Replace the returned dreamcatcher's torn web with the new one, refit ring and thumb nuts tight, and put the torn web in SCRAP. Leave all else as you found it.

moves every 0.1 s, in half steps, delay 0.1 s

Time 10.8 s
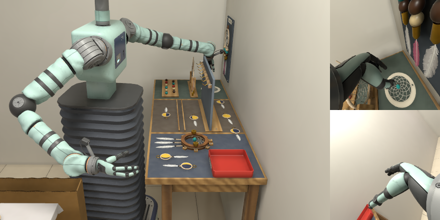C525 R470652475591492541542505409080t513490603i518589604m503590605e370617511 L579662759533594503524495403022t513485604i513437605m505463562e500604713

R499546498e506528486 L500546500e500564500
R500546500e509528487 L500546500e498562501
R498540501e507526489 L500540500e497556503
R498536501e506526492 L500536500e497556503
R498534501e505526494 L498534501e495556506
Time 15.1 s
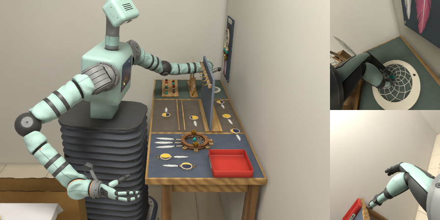C525 R470677475591492541541505409080t513490603i518589604m503590605e375632504 L577689760533594503524495403007t513481604i514458605m505463562e498644713

L491408486499512504500t500497501m500500501
L493390483499518503500t499498501m500500501e488484523
L493382477498526501500t500496500e487480525
L493382471499532498500t500495500e490482522
L493382464499536496500t500495500e493482519
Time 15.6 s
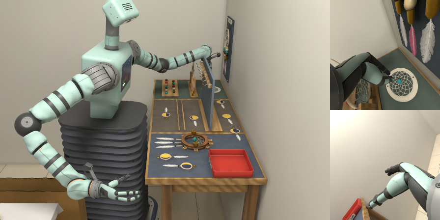C525 R470677475591492541542505409080t513490603i518589604m503590605e375632503 L576662755531595497507495400000t513474604i514458605m505463563e494642718

L496384459499542496500t500496500
L497390449499548498500t500495500
L498394440500552500500t500496500
L501402429500556500500t500496500
L506408419500558500500t500495500
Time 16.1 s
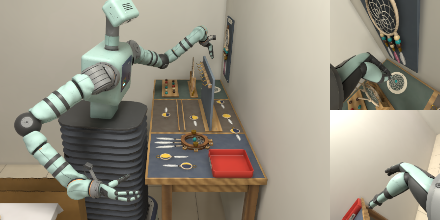C525 R470677475591492541541505409080t513490603i518589604m503590605e375632504 L575633741529594484464495407000t513468605i514457605m505463563e494636721

L510420409497558499500t500497499i500503499
L511434400497558499500t501492497i502509497m500500498
L513446391497556499500t500496498i501506498m500500497
L513456387498554501500
L515466385498552501500m500500497
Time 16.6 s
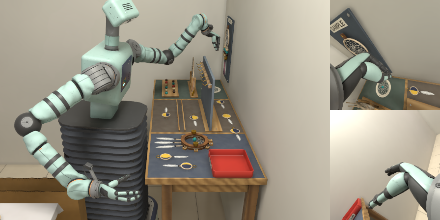C525 R470677475591492541541505409080t513490603i518589604m503590605e375632504 L578615713517594472422496438000t513467604i515459605m505463560e502629718

L513472381497550499500i500502499e537488463
L511478379497548499500i500501500m500500499e539494457
L509484380497546499500t500495499e538494453
L507488381497542499500m500500501e537496449
L506490377498540501500t501494499i501503499e537496443
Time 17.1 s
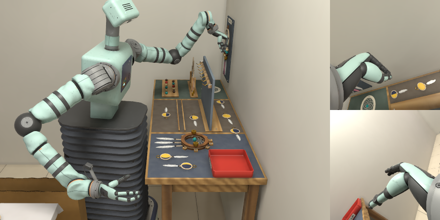C525 R470677475591492541541505409080t513490603i518589604m503590605e375632504 L581609681504594467402496478000t512467605i514458605m505463558e512625708

L504494377498536501500t501495498i501503499m500500499e536498439
L502496378497534499500e532500434
L501500380498530501500i500502499e529502430
L501504380498526501500i500502499e526502427
L501508380497522499500e521504425
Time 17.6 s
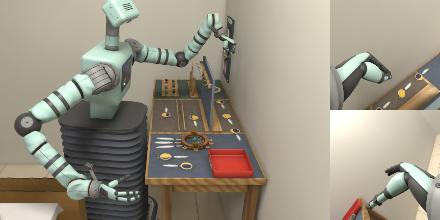C525 R470677475591492541541505409080t513490603i518589604m503590605e374632504 L582609647492594467401495510000t512467604i515459605m505463558e522624690

L499510383497518499500t500496499i501500500e514504424
L498516384500512500500t500496499m500500501e510506424
L496522386500508500500e506508425
L497528388497502499500t500497499e500512427
L495534390497496499500m500500501
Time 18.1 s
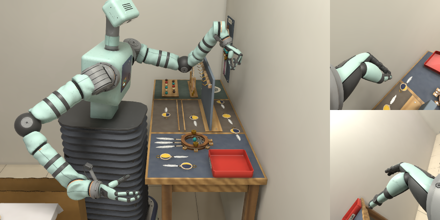C525 R470677475591492541541505409080t513490603i518589604m503590605e374632504 L582615613488594469403495523000t512468604i516459605m505463558e526625669

L493544395497488499500
L488556401497482499500
L482568409499478498500e487522458
L479578419500472500500e490514476
L477588432499468498500e493512485
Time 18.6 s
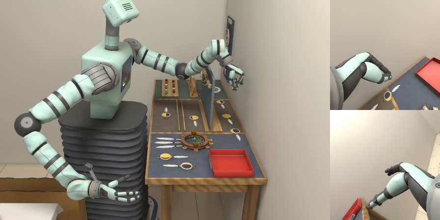C525 R470677475591492541541505409080t513490603i518589604m503590605e374632504 L579631585493594467400495508000t512468604i516459605m505463559e523629653

L477596444501466497500e497506490
L479606458501464497500e491512486
L485610471499466498500e480532475
L491612486499470498500e473542475
L495614497498474501500e473542481
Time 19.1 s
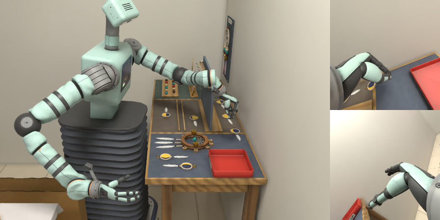C525 R470677475591492541541505409080t513490603i518589604m503590605e374632504 L575657572504595468402497479000t512468604i516459605m505463559e520634648

L502610508498480501500e477536486
L509602514498484501500e481528487
L509580514499488503500e486518490
L506554513499492503500
L503524510
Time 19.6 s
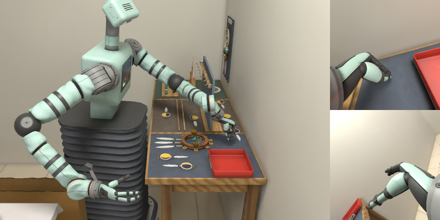C525 R470677475591492541541505409080t513490603i518589604m503590605e374632504 L576688573509594468408495460000t512468604i516459605m505463559e514643644

L499504504
hold
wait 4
L499496504
hold
hold
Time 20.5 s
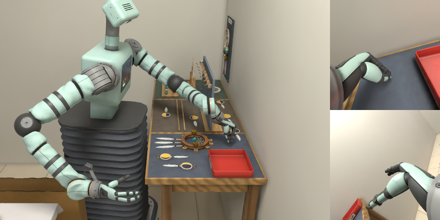C525 R470677475591492541542505409080t513490603i518589604m503590605e374632504 L577690574509594468409495460000t512468604i516459605m505463559e514644644

hold
hold
hold
hold
Li500499500
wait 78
Lt500497499
hold
hold
hold
hold
hold
hold
hold
hold
hold
hold
Lm500500499
hold
hold
hold
hold
hold
hold
hold
hold
hold
hold
hold
hold
L492468500512504492500
L487436500524510482500t500502499i500494501m500500501
L489410504531516478500t500512500i499483502m500500503
L490394507535520479500t500519500i498475502m500500504e519468500
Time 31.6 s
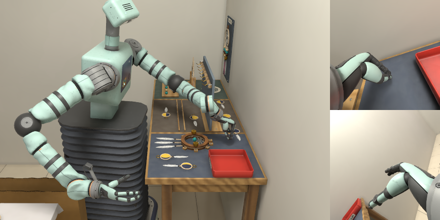C525 R470677475591492541542505409080t513490603i518589604m503590605e374632504 L576684574514596476407505463000t512469604i516459605m505463558e514643644

L495388516533520484500i498476500e523460506
L502386527529520491500t500510500i498485499e525458513
L508390539521520502500i499495497e528458523
L515398554518518509500e527458532
L521410569510514514500t500499500e524462543
